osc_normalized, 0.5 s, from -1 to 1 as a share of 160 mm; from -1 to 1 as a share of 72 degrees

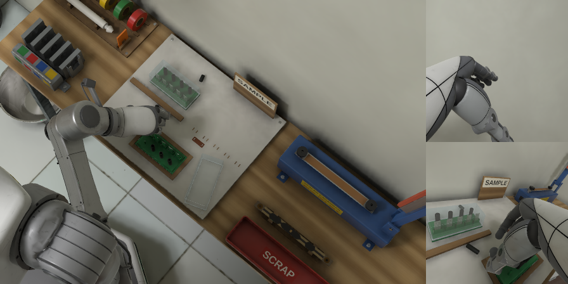R 461 -131 60, 32 0 -95, 41 -90 14, 8, tips 17 33 123, 18 68 124, 7 47 80, -11 43 71. L 442 56 699, 36 -89 -28, -91 -26 -33, 104, tips 9 10 133, 25 -112 135, 7 -113 135, -11 -113 131. Camera -13 -516 1665, 29 13 -95, 44 -90 1

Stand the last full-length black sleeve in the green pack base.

[0.098, 0.028, -0.094, 0.118, -0.028, -0.125, 0.85, 0.000, 0.000, 0.000, 0.000, 0.000, 0.000, 0.000, 0.000, 0.000, 0.000, 0.000, 0.000, 0.002, 0.000, -0.001, 0.000, 0.000, 0.000, -1.00, 0.000, 0.000, 0.000, 0.000, 0.000, 0.000, 0.000, 0.000, 0.000, 0.000, 0.000, 0.000]
